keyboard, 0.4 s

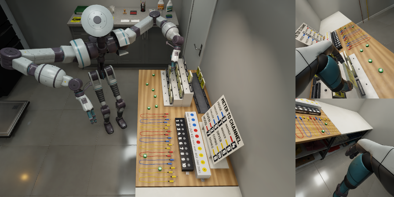R -409 1096 853, 0 100 0, 50 0 -86, 119, tips 21 -14 152, 30 130 154, 6 130 155. L 241 1078 1410, -13 99 -2, -1 2 100, 45, tips 22 -14 153, 22 -102 155, 9 -56 79. Base. Camera 2194, 1 73 68, 100 -1 0

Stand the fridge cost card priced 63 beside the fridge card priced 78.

L> a1 f73 x15
